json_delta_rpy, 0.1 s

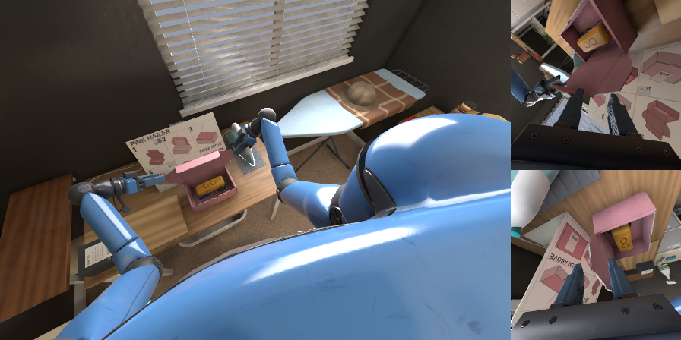R 599 -173 202, 17 64 -75, -97 25 0, 40. L 572 182 235, 23 -80 -56, 75 51 -43, 40. Base. Camera 92 -31 861, 46 -23 -86, -44 -90 0

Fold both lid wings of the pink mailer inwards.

{"right": {"position": {"x": 1.8, "y": 8.9, "z": -9.9}}, "left": {"position": {"x": 2.4, "y": 2.7, "z": -2.1}, "rotation": {"roll": 2.6, "pitch": -2.4, "yaw": -2.8}}}
